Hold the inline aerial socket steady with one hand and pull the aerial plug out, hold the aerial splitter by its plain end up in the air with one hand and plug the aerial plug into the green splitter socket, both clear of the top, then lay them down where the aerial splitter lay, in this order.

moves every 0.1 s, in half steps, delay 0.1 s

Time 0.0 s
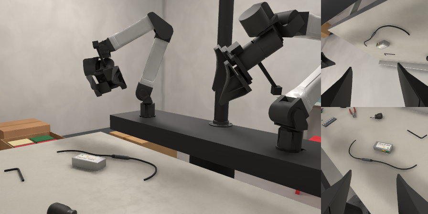C510 R451526506513555418404528503075 L538526445424562518505534406075

hold
R502500499499494506500 L497502500
R506502495498486514496 L491504502498502501500
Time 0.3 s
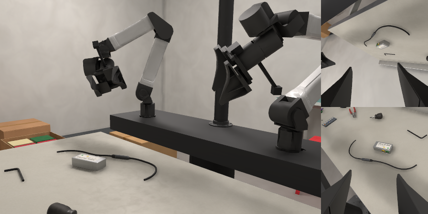C510 R451526506514555418404528503075 L538526445424562518505534406075

R511502492499474528500 L486508501497502500500
R516502488498462541497 L481512504497504500495
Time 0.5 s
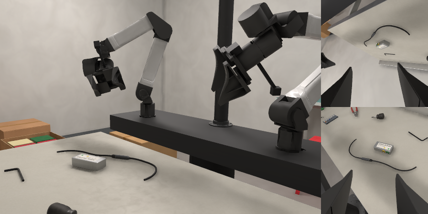C510 R452526505515555418403523498071 L537527445424562519504533406075

R521502484497452552500 L475518506494504499500
R525504484494446559497 L470520507494506499500
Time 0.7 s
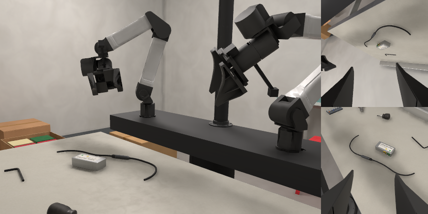C510 R454526504518557420402508484069 L536528445424563519503532405070

R526506485494442562500 L463524507494506499500
R523510490492440563497 L457526509493506500494
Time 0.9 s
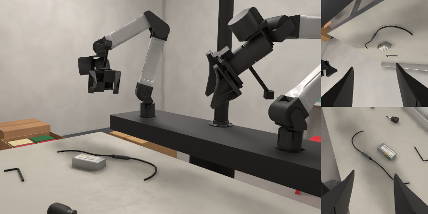C510 R456526502521559422406489467066 L533530446425563519501530405070

R521514494491438562500 L453532510492508499500
R522518496490438560497 L451534511492510499497
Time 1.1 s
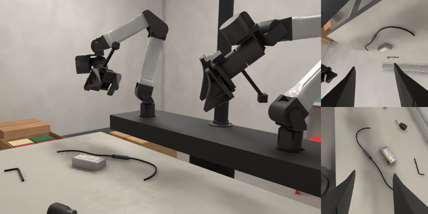C510 R458527501523561424419469450063 L529533447425564519499528404064

R519520496489438558500 L450534513492510499500
R516524495487438560500 L448532511490508500497
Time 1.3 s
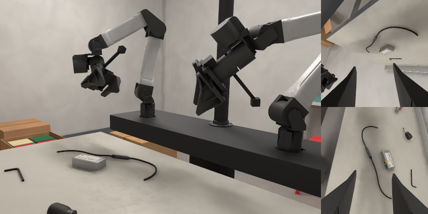C510 R460529501527563427438453437060 L524536448427565520496526403061

R511526494486436558500 L450532513490510500500
R505526496485436556495 L451534514489510498496
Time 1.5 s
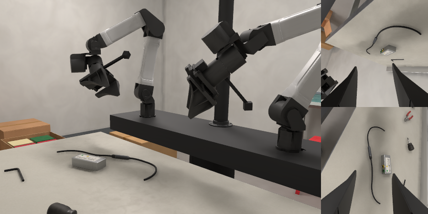C510 R462531500529565430462440429060 L519539449427565520493522403058

R502526496485436556500 L451534514489510498500
R499528496485436556497 L447532512490510500497
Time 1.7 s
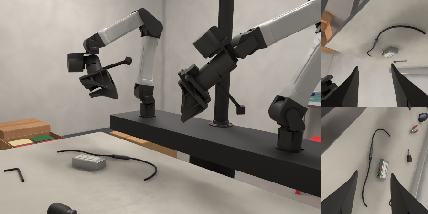C510 R462533500531567433489432427055 L515542450428567520490519402054

R494528492482436556500 L446532511490510500500
R490528487481434554497 L447534509490510500497
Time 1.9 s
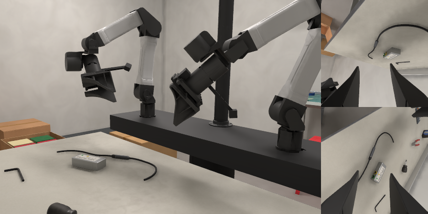C510 R462536500533569436517429432052 L510545451429567521487516402051

R486526485479432553500 L447536509490510500500
R485526486481432552497 L447536512490510500496
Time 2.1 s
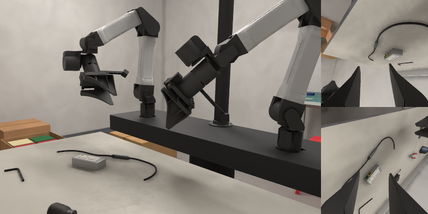C510 R461538498534571438543430443049 L505548452430568521484513402048

R484526485481432552500 L448534514492510499500
R482524479480434550497 L450534513492510499497
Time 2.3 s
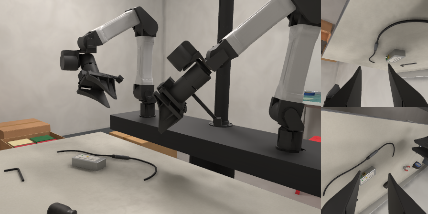C510 R460541497536573441565436460046 L500552453431569521481510402044

R481520472477432550500 L450536513490510500500
R482518466476432548500 L451536511490510500497
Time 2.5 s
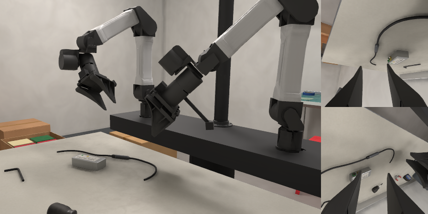C510 R459543495536574443578443475043 L496554454432570521478509403041

R481518462476430548500 L452534509490510500500
R480516460476430548495 L452532509490508500500
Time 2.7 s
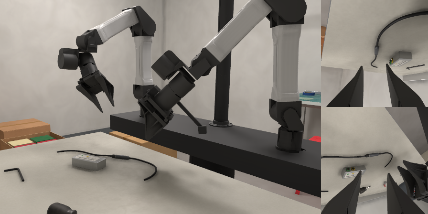C510 R457545491537575446591458504043 L491558455433571521474505403038

R484512455477430547500 L454528509492508499500
R487508450476430545500 L460524510493508500497
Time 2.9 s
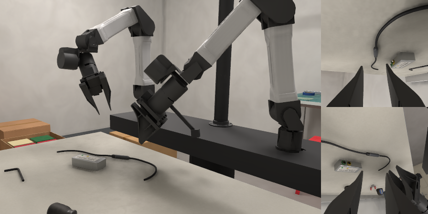C510 R455546488537577448592474528038 L486561456434572521472502404038

R491506447477432542500 L466518508493506500500
R490504450477438540496 L472516506494504499500
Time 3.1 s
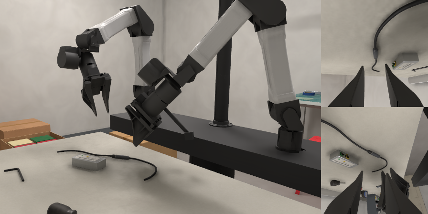C510 R454547483538578451586490550038 L483563457434572521469500405035

R491504457481448534500 L476514505497504500500
R493504468486460525500 L484512505497504500500
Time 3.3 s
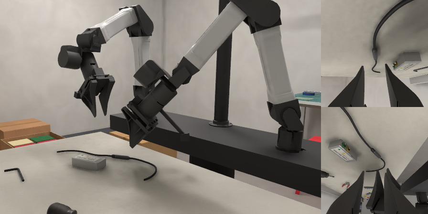C510 R453547479538579452578500562034 L481564458435573521469499405035

R494504479492476516500 L490508503
hold
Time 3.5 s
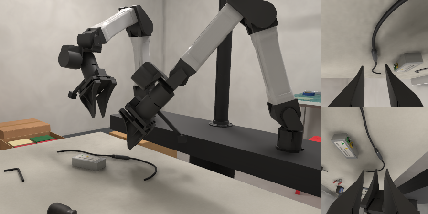C510 R453548475537580454566512574034 L479566458435573521467498406035

L498502501
hold
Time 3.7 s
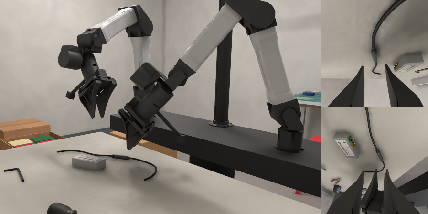C510 R452548475537581454564514575034 L479566458435573521467498406035

L500500500500500500495
L494508502498500501500
L485520506500502503493
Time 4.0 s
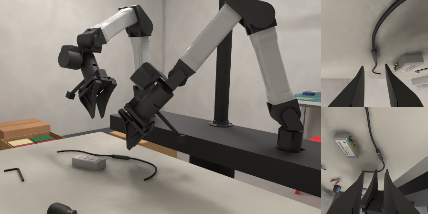C510 R452548475537581454564514575034 L479566458435573521467498406035

L480526507
L480528507501502504500
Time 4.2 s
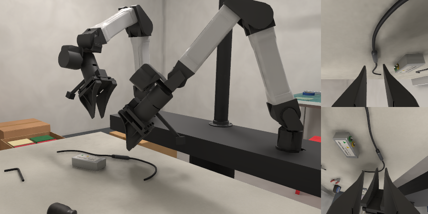C510 R452548475537581454564514575034 L478568458435573521467498406028

L485528504
L491524502
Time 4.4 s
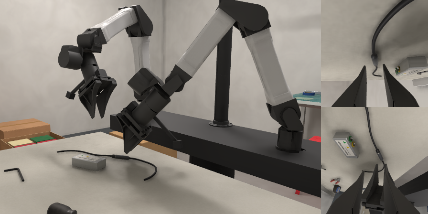C510 R452548475537581454564514575034 L476570459434572522466497406028

L497522502
L498520501
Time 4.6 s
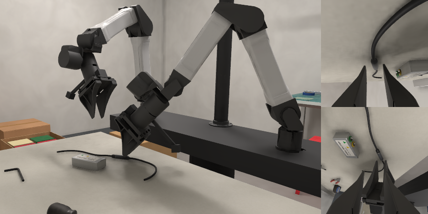C510 R452548475537581454564514575034 L475573459434572522466497406028

L498516501
hold
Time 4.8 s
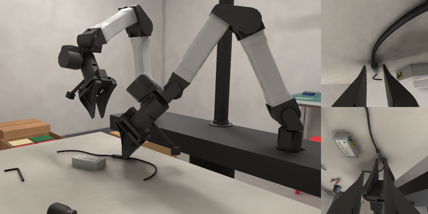C510 R452548475537581454564514575034 L475574459434572522466497406028

hold
L500506503500500500472
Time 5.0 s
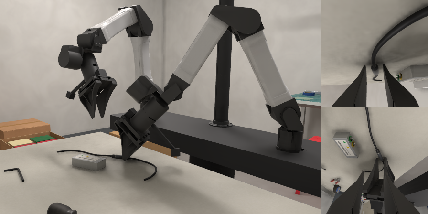C510 R452548475537581454564514575034 L475575459434572522466497406028

hold
hold
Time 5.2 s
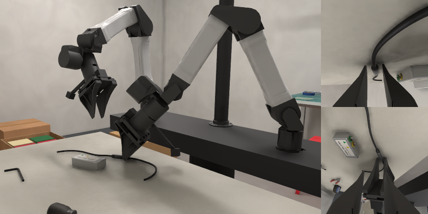C510 R452548475537581454564514575034 L474575460434571522466498406015

hold
L503506498
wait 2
R507500492496498498500 L502484496
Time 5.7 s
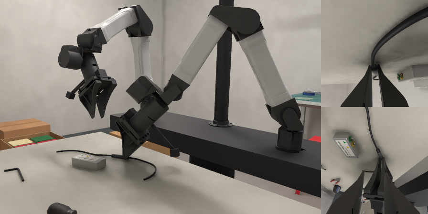C510 R452548475537581454564514575034 L474575460433571522466497406010

R516500485494498495500 L502462493499502498500
R529500476489496488500 L503440490499508498500
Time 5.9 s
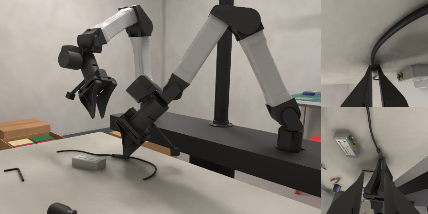C510 R453548474538580453564514575034 L474573459434572522466498406010

R542500469486496485497 L504434485500516500500
R551500462484496482500 L506440481501526502500
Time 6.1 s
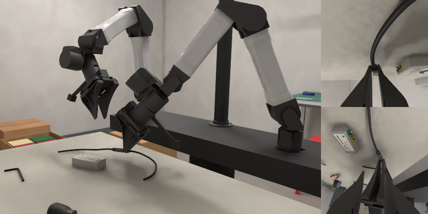C510 R455548472540577451564515576034 L475569459434572523465497406010

R555500457481496482500 L507452482501536502500
R552500456481496482500 L505458484502540503500
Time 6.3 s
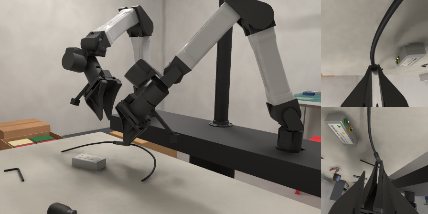C510 R461548468546571447564515576031 L475562456437572530455498411010

R546498461484496482500 L504462485502540503500
R536498468488496487500 L502466486501536502500
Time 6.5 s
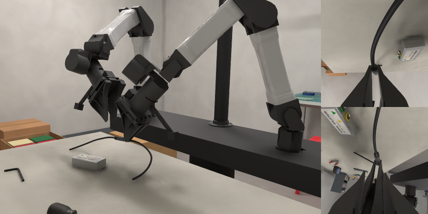C510 R466548464551565444564516576031 L476559455441571538444498417010

R528498477490498490497 L500474487501528502500
R516500488 L501484492
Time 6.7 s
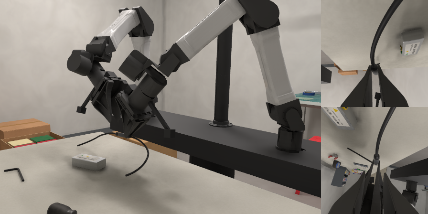C510 R469548461554560442563516576031 L476556454445571545435498424010

L500494497
L500498500500502500500
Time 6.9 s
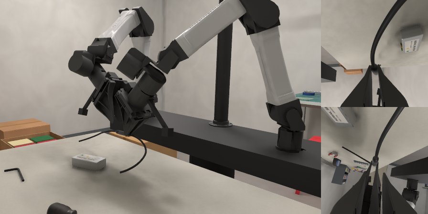C510 R470548460555559441564516575028 L476555453447571547432498427010

hold
hold
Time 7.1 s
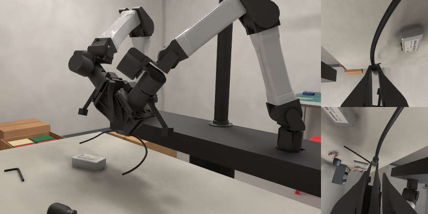C510 R470548460555559441564516575028 L476555453447571547432498427010

hold
hold
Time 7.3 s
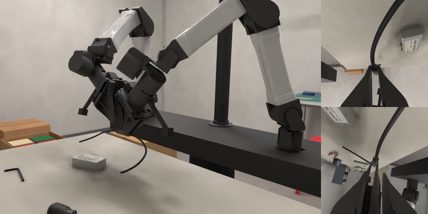C510 R470548460555559441564516575028 L476555453447571547432498427010

hold
R506512495499498498500
R510526493
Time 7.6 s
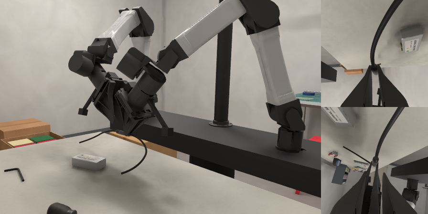C510 R470548460555559441564516575028 L476555453447571547432498427010

R510530493
R507526492
